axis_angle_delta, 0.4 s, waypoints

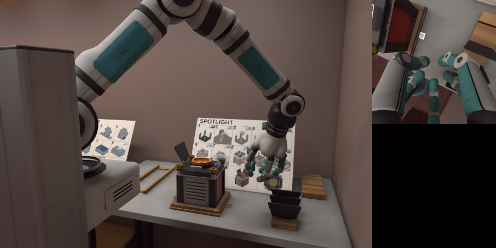R 497 -341 953, 22 32 -92, -52 -76 -39, 35, tips 0 -25 147, 24 -8 147, 15 20 147, -15 21 147, -24 -8 147. Base. Camera -399 -443 1262, 92 36 -17, 36 -93 -1

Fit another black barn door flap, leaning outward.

position: 4.0 -6.3 -2.9; rotation: -0.03 0.02 -1.00 41.6; index: 0.0 0.0 0.0; middle: 0.0 0.0 0.0; ring: 0.0 -0.1 0.0; little: 0.0 0.0 0.0
base: 0.0 0.0 0.0
